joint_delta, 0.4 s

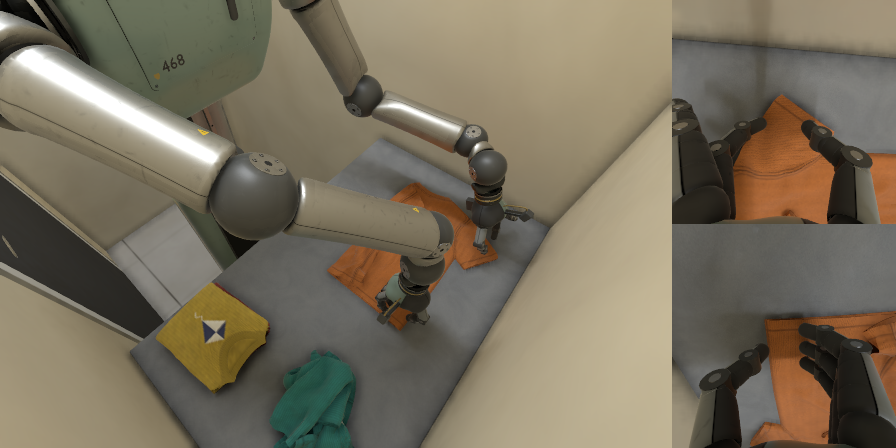R joints 72 -14 -123 41 -58 8 -27, 545 56 46, -1 -1 -100, -100 0 1, 34, tips 0 -26 145, 23 25 147, 0 26 147, -23 26 147. L joints 14 18 5 75 -41 -62 124, 616 358 55, 38 0 -92, 0 -100 0, 40, tips 0 30 145, 23 -101 131, 0 -28 147, -23 -103 129. Torso joints 907. Base. Camera 613 -236 785, -39 42 -82, 75 66 -2

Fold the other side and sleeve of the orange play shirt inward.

R471488483463523502484500t500500500i500500501m500500500r500500500 L521500476436532523477501t500500500i500497498m500500500r500500500 B500500500
